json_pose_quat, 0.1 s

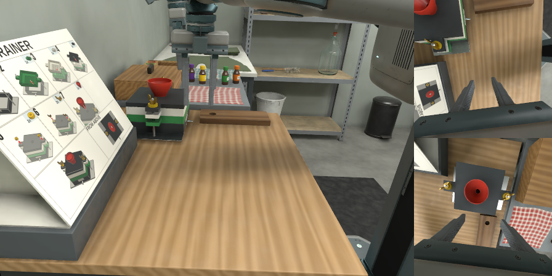R 666 -222 211, -9 0 -100, -1 -100 0, 104. L 604 56 171, 1 0 -100, -100 -2 -1, 50. Base. Camera 583 792 406, 0 -91 -42, -100 -1 3
{"right": {"position": [0.666, -0.222, 0.211], "rotation": [0.000, -0.999, 0.006, 0.045], "gripper": 0.104}, "left": {"position": [0.604, 0.056, 0.171], "rotation": [0.000, -0.714, 0.701, -0.004], "gripper": 0.050}, "base": [0.000, 0.000, 0.000]}

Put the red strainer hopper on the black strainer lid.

{"right": {"position": [0.615, -0.245, 0.218], "rotation": [0.002, -0.999, 0.006, 0.050]}}
